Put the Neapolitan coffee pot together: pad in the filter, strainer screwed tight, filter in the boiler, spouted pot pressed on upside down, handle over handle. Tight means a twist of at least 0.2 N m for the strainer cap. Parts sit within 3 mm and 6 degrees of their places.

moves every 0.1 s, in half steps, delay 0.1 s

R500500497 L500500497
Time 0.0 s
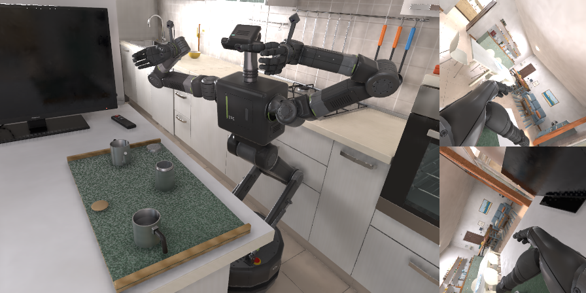C526 R437549541505496400404526494096t515488623i521606624m504606625r487607622l472604602e425595639 L528530459407496463463496593096t515512623i521394624m504394625r487393622l472396602e636548488

B501503500
B505510500
R501498496 L501500496 B510520500
B514529500
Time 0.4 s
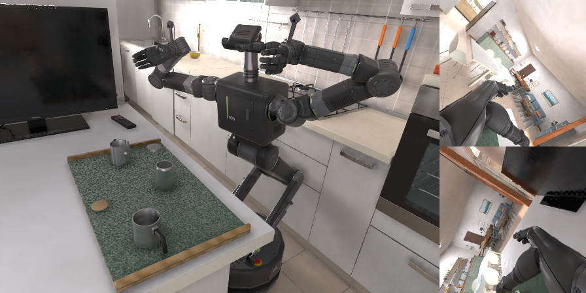C526 R438550539505496400404526494096t515488623i521606624m504606625r487607622l472604602e426595637 L529529457407496463463497593096t515512623i521394624m504394625r487393622l472396602e637549486

B518538500
B522546500
B525552500
B526555500
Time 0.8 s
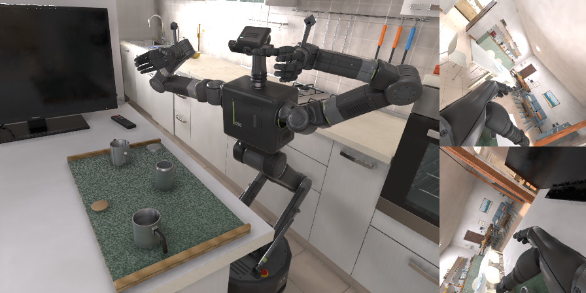C526 R445549519506496400404525494096t515488623i521606624m504606625r487607622l472604602e432595619 L536530437407496463463496593096t515512623i521394624m504394625r487393622l472396602e644549468

B528558500
B528559500
B528559499
B527556499
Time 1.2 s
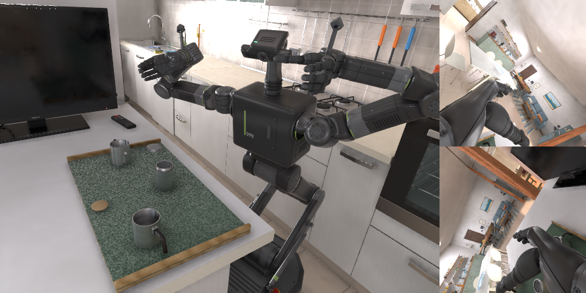C526 R455549493505496400404526494096t515488623i521606624m504606625r487607622l472604602e443595594 L546529411407496463463496593096t515512623i521394624m504394625r487393622l472396602e654548443

B525551500
B522546500
B519539500
B515531500
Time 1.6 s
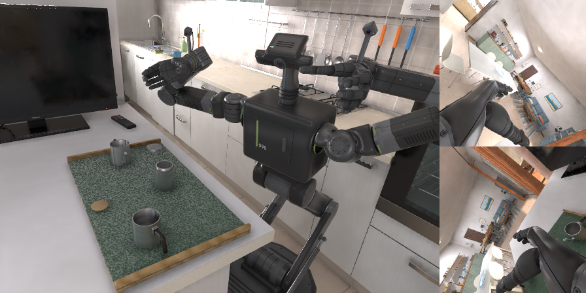C526 R464549469505496400403525494096t515488623i521606624m504606625r487607622l472604602e452595571 L555530387407496463463496593096t515512623i521394624m504394625r487393622l472396602e663548419

B510522500
B505512500
hold
hold
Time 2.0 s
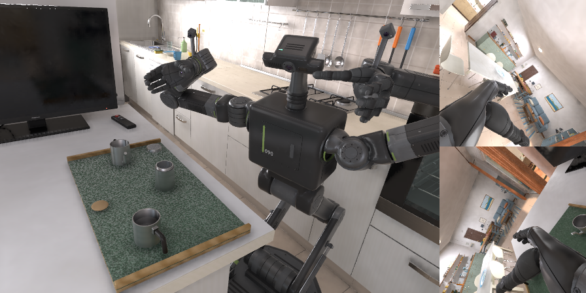C526 R468549460505496400403525494096t515488623i521606624m504606625r487607622l472604602e457595561 L559530379407496463463496593096t515512623i521394624m504394625r487393622l472396602e667548409

hold
hold
hold
hold
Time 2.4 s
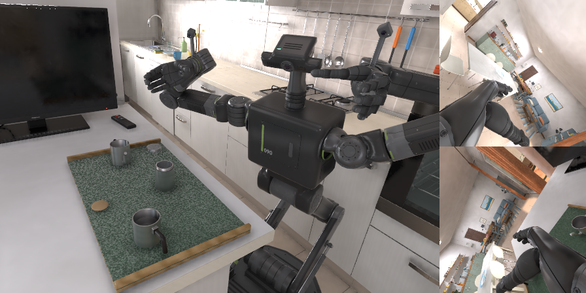C526 R467549462505496400404526494096t515488623i521606624m504606625r487607622l472604602e456595560 L558529380407496463463496593096t515512623i521394624m504394625r487393622l472396602e667548408

hold
hold
hold
Ri499500500m500495500r500499500
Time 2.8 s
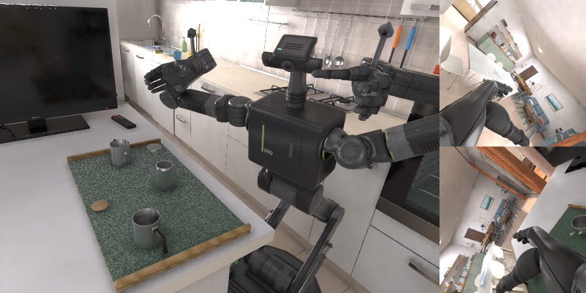C526 R468549462505496400403525494096t515488623i521606624m504606625r487607622l472604602e456595560 L558529380407496463463496593096t515512623i521394624m504394625r487393622l472396602e667548408

Ri497500500m500471496r500482501l500495503
Ri495500500m501447477r501452490l503467506
Rm502449460r502439461l507440489
Ri497500500m502471457r502459450l507445459
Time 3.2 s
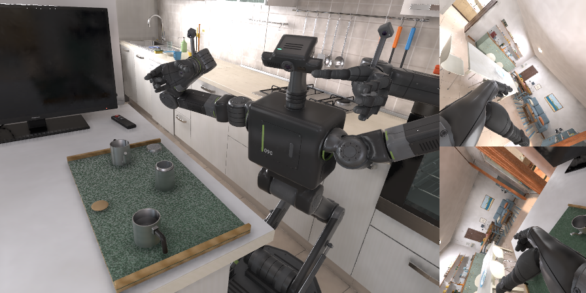C526 R468549462505496400404526494080t515488623i517605624m505561611r488568617l474580609e456595560 L558530380407496463463496593096t515512623i521394624m504394625r487393622l472396602e667548408

Rm501491473r501485464l502473455
Rm500499490r501498482l501496474
Rm500500497l500501491
R498500496t500502501i500494502r500500495l501501496
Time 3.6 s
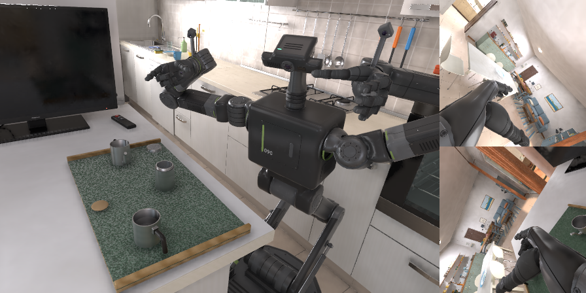C526 R468549462505496400404526494072t515488623i515605624m506544576r490540569l478538563e456595560 L558530380407496463463496593096t515512623i521394624m504394625r487393622l472396602e667548408

R489514489510498503500t500507501i500488501
R477530477522496504500t500512501i500486500
R469540468529496505500t500513501i500489496
R464546462534496506500i500490488
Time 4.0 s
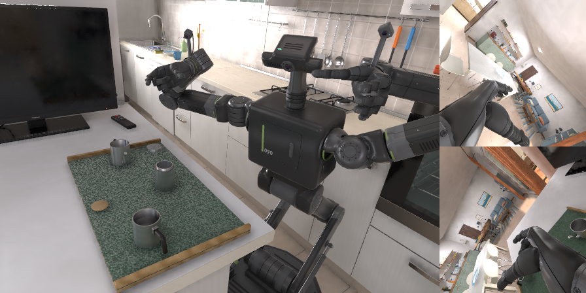C526 R465554459507507400403524495056t515496624i515590625m506544575r490540566l479539560e456595559 L558529380407496463463496593096t515512623i521394624m504394625r487393622l472396602e667548408

R460550460537496508500i501490484
R460550460537496508500t500501497i500497492
R462550461535494507500t500505493i500498494
R462550461535494507500t500511485
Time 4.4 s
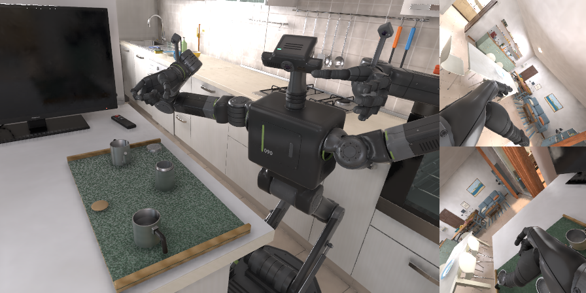C526 R456566450510533406402520497043t515504624i516580611m506544575r490540566l479539560e451597550 L558530380407496463463496593096t515512623i521394624m504394625r487393622l472396602e667548408

R462552461537496508500t501511491i500497499
R463552459537496508500t500509501i501491497m500499497r500500498l500500498
R462552458535496507500t499497500i500500499m500499500r501500500l500499500
R463550459535496507500t500500494i500502499r500500501
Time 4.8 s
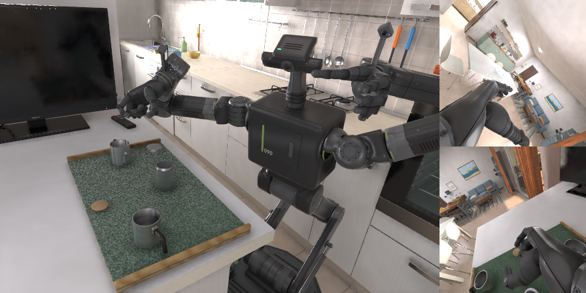C526 R448579442511558419401515497027t516517616i517573607m506543573r490540565l479539559e448598540 L558530380407496463463496593096t515512623i521394624m504394625r487393622l472396602e667548408

R463552459537496508500t500499491i499505501m500500501l500500501
R463552459537496508500
R463552459535496507500
R463554459535496507500
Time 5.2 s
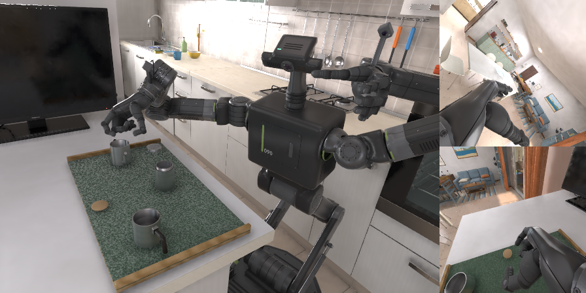C526 R440591434510578438401510497030t516515607i516578608m506543574r490540566l478539560e446598528 L558530380407496463463496593096t515512623i521394624m504394625r487393622l472396602e667548408

R465556460535496510500
R465558460535494510500
R466558462535496507500
R468560463535496507500
